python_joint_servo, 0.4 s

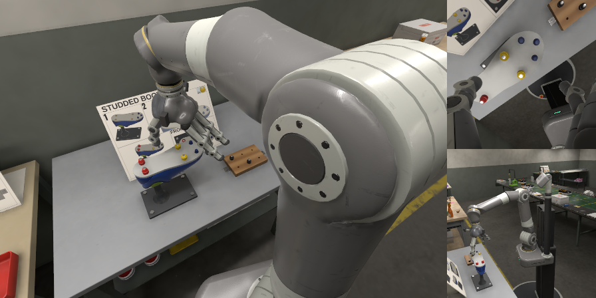R joints -35 2 -16 103 -26 89 109, 479 148 254, 0 0 -100, -45 -89 0, 139, tips 0 -82 176, 30 123 158, 0 80 179, -30 121 160. Torso joints 603. Base. Head -14 46. Camera 18 137 693, 68 -17 -72, -24 -97 0
arm.servo_j([-0.618, 0.036, -0.285, 1.795, -0.452, 1.559, 1.910])
arm.gripper.move(0.139)
arm.move_thumb(0.000, -0.082, 0.176)
arm.move_index(0.030, 0.123, 0.158)
arm.move_middle(0.000, 0.080, 0.179)
arm.move_ring(-0.030, 0.121, 0.160)
torso.move(0.603)
base.move(0.000, 0.000, 0.000)
head.move(-0.245, 0.800)

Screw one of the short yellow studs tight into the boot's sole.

arm.servo_j([-0.591, 0.036, -0.259, 1.769, -0.466, 1.598, 1.216])
arm.gripper.move(0.111)
arm.move_thumb(0.000, -0.071, 0.176)
arm.move_index(0.030, 0.125, 0.156)
arm.move_middle(0.000, 0.061, 0.178)
arm.move_ring(-0.030, 0.124, 0.157)
